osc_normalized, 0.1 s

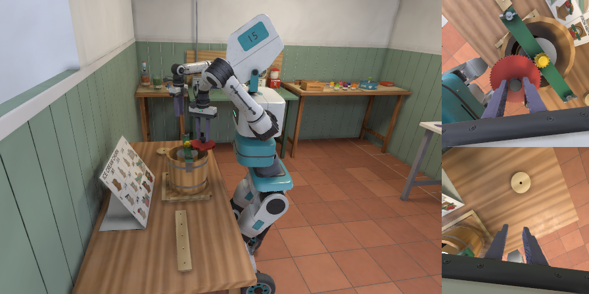R 445 -295 307, 0 0 -100, -51 -86 0, 34. L 306 21 281, -2 0 -100, 91 -41 -2, 36. Base. Camera 323 1286 823, -8 -90 -42, -100 7 4

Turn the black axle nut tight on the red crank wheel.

[0.000, 0.000, 0.000, 0.000, 0.000, 0.000, 0.47, 0.000, 0.000, 0.000, 0.000, 0.000, -0.059, 1.00, 0.000, 0.000, 0.000]
